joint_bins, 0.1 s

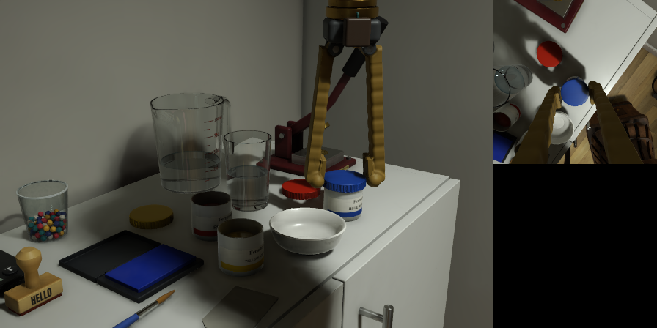R joints -16 28 106 0 46 -158, 788 221 68, 0 0 -100, -10 -99 0, 60. Camera 30 462 353, 94 -12 -33, -13 -99 -1

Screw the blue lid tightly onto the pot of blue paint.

128 128 128 128 128 128 87
